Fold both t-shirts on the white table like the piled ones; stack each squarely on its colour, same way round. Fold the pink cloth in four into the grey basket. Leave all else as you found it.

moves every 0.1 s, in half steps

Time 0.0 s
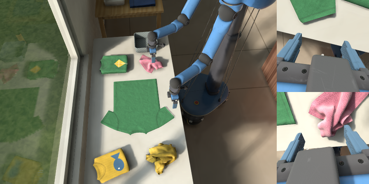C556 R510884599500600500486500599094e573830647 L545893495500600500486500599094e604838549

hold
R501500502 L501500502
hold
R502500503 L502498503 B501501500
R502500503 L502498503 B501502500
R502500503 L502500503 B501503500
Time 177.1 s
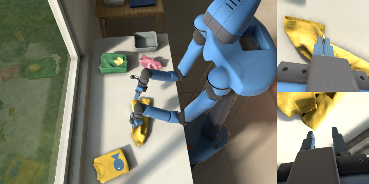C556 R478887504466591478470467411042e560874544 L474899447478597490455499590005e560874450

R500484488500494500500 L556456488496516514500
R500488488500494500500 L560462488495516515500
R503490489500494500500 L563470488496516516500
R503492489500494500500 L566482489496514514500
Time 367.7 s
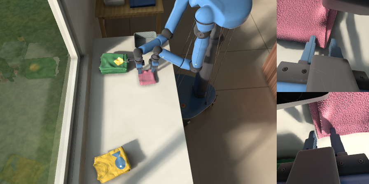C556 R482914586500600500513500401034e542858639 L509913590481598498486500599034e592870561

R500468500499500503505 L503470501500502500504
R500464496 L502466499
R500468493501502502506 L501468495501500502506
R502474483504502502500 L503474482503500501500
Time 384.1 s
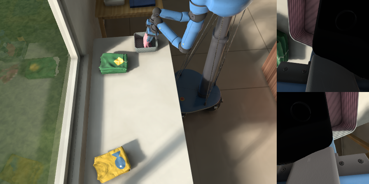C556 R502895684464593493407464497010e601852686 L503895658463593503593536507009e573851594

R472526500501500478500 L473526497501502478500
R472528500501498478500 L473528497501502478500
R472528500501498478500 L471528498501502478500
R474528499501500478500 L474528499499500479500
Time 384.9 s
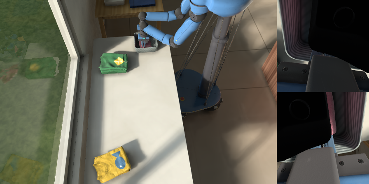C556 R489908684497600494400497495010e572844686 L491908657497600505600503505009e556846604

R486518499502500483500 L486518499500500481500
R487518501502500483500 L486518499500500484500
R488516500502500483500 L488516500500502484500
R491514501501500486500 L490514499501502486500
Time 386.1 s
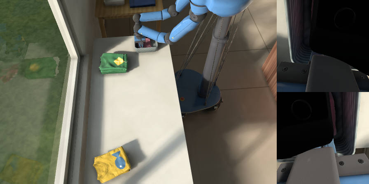C556 R486910683508600495400508495010e559836686 L487910657507600506600493505009e546841608

R504472500500502519500 L506470499500500519500
R504468500499502522500 L506468499498500520500
R503466501500502523500 L503466498497498523500
R501464502500502528500 L501464497497498527500
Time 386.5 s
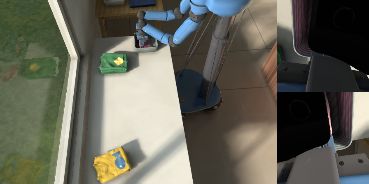C556 R487903683492599494400491496010e570843686 L488903657491599504599509506009e554845605

R500462500499502531500 L499464498498498529500
R498462501499502531500 L497462499499498531500
R496460500500502532500 L496460498499498533500
R496460500499502533500 L495462499497498534500
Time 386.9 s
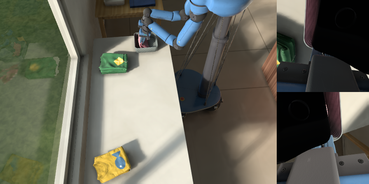C556 R486894683468595494405468497009e582848686 L487894657468595503595532507009e563848601

R493464500499502533500 L495464499497498534500
R491468501499502533500 L493466500499498533500
R491472501499502533500 L493472500498498532500
R494476501499502531500 L493478500498498529500
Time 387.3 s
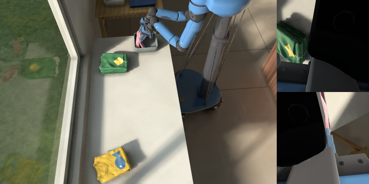C556 R484888683447584493416446499009e593851686 L486888657446584501584554507009e569850597

R494480501498502529500 L492480498498498529500
R491484501499502526500 L492484498499498526500
R489488502501502525500 L490488499498498524500
R491492501499500522500 L492490498499498522500
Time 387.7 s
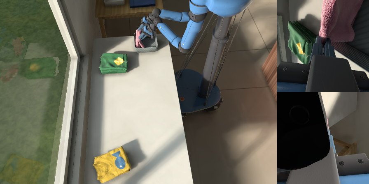C556 R483884683432573493427432501009e601852686 L484884657431573500572569508008e573851595

R493494500498500517500 L495494499498500517500
R496496500502502511500 L497496499499500510500
L499500498
hold
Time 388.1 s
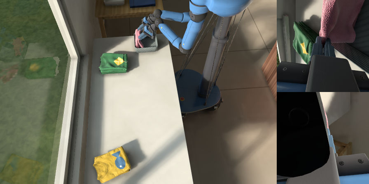C556 R482884683427568494431427501009e604853686 L483884657427568500568573508008e574852594

hold
hold
hold
hold
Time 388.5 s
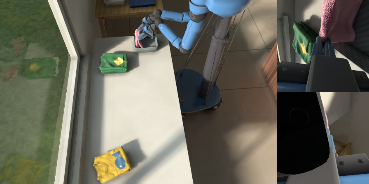C556 R482884683427568494431427501009e604853686 L483884657427569500568573508008e574852594

hold
hold
hold
hold
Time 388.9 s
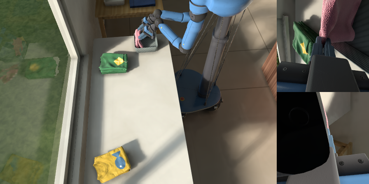C556 R482884683427568494431427501009e604853686 L483884657427569500568573508008e574852594

hold
hold
hold
hold
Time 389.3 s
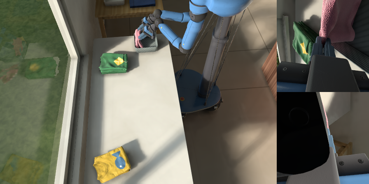C556 R482884683427568494431427501009e604853686 L483884657427569500568573508008e574852594

hold
hold
hold
hold
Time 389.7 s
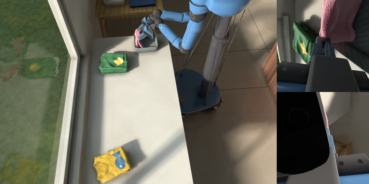C556 R482884683427568494431427501009e604853686 L483884657427569500568573508008e574852594

hold
hold
hold
hold
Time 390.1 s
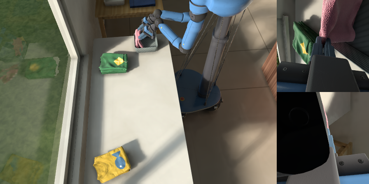C556 R482884683427568494431427501009e604853686 L483884657427569500568573508008e574852594

hold
hold
hold
hold
hold
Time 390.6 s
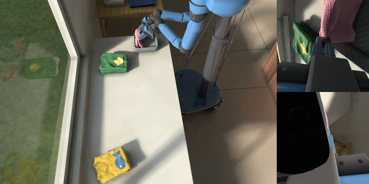C556 R482884683427568494431427501009e604853686 L483884657427569500568573508008e574852594

hold
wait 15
R487502501 L486502499
R474506499 L473506497
R471510498 L473508497
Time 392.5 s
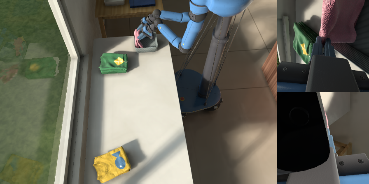C556 R479884683427568493431427501009e601852686 L480885656427569500568573508008e573851595

R477510500 L476510498
R486510499 L485512497
R496514500498498501500 L495512499
R500516500 L500514500
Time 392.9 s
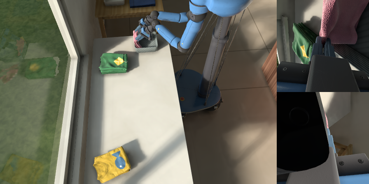C556 R476887683428568493431427501009e598852686 L477887656427569500568573508008e572851596

R501516502501500502500 L502518499
R501518502 L502518499
R500518500 L502516499
R503514501 L503514498
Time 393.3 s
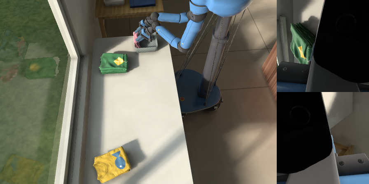C556 R476891683427568493432427501009e598852686 L477891656427568500568573508008e572851595

R507508500 L506508499
R514504501500500500500 L514504501
R522502501 L522502501
R527502503500500500500 L526502501500500500500
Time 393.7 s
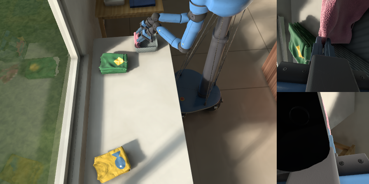C556 R479893683428568492431427501009e601852686 L480893656427569499568573508008e573851594

R529502502501500497500 L528502500
R529504502 L528504500501500497500
R526504501501500497500 L528506500500500496500
R527508503500500496500 L528508500500500496500
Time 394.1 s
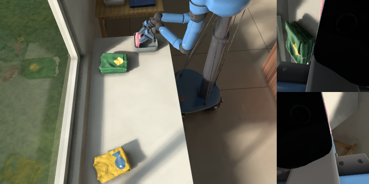C556 R485894683429570492430429500009e606853686 L486894657429570500570571508008e576852592

R527510503500500496500 L528510500500500496500
R529512502501500495500 L528510500500502493500
R527510503500500493500 L528510500499500491500
R527512503499500491500 L528512500499500491500
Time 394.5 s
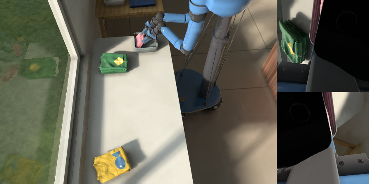C556 R490896683432573492427432500009e610853686 L491896657432573501573568507008e577852591

R527514503501500490500 L526516501500500493500
R526516501502498492500 L526516501499500491500
R526516501501498490500 L528518500500500488500
R527518503501500490500 L528518500501500490500
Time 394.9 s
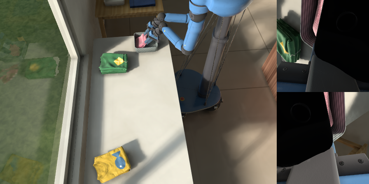C556 R497899684438578492422437499009e613853686 L498900657437578501578563507008e578852590

R524520502501500490500 L525518499501500490500
R523520500501500490500 L523520500500502488500
R522520501499500491500 L521520499499502491500
R520520502499500491500 L521520499499500491500
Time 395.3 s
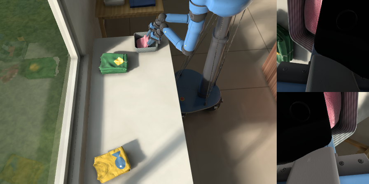C556 R502904684443582492418443499009e615853686 L503904657442582502582557507008e579852589

R520520502502500492500 L521520499499500491500
R519520500502500492500 L519520500500500493500
R517520502500500493500 L516522500500500493500
R515522503500500493500 L516522500500500493500
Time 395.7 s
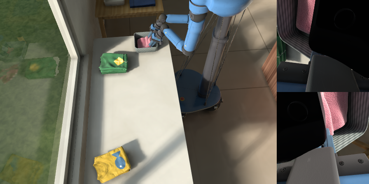C556 R506908684448585492415447498009e616853686 L507909658447585502585553507008e580852588

R514522501 L514520501500500493500
R508512502501500497500 L509512499
hold
R500500500
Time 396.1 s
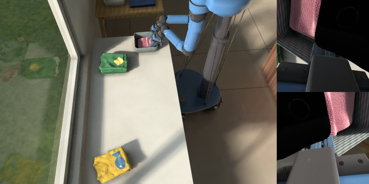C556 R508911684450586492414449498008e617853685 L509911658449586502586550507008e580852588

hold
R500498500500500500518 L500500500500500500518
R498498501 L497498499
R496498500 L497496499499500498500
R494496501 L496496500
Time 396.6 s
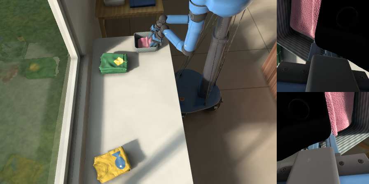C556 R507911684450586492414449498017e616853685 L509911658450586502586550507015e580852588

R496496500501500497500 L496496500
R495496499 L496496500
L496496500
R497498499 L496496500
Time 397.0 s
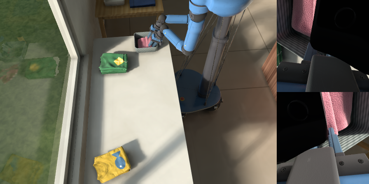C556 R506910684451587493413450498026e615853686 L508910658450587502586550507026e579852589

R500496500
R502494499 L502496499
R503494501500502500500 L504494500
R504492500 L505492501
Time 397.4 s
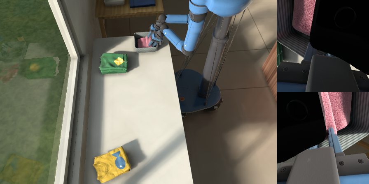C556 R506910684451587493413450499026e615853686 L508910658450587502586550507026e579852589

R507488500 L507488500
R510486501 L509486499
R512484500 L512484500
R512482500 L513480502
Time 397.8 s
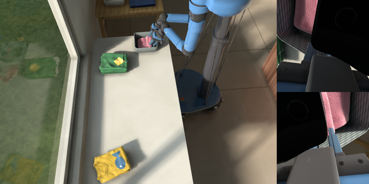C556 R509906684451587493413450499026e617853685 L510906658450587502586550507026e580853588

R512480500 L513480502
R512478500 L512480500
R512478500 L509478499
R509476499 L507476500
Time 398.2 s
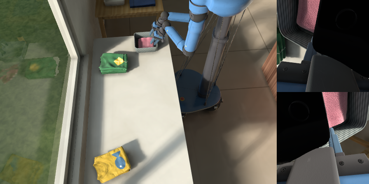C556 R511902684451587493413450499026e620852685 L512902658450587502586550507026e581853587

R507474500 L507474500499500498500
R504472500 L507472500
R504472500501500497500 L507470500
R507468500 L507468500
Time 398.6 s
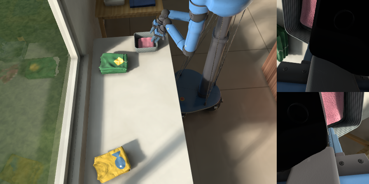C556 R513895684451587493413451499026e621852685 L514895658451587502587549507026e581853587

R507464500 L504466500499500498500
R504464500501500497500 L504464500501500497500
R504464500 L504462500501500497500
R503460501499500498500 L504462500
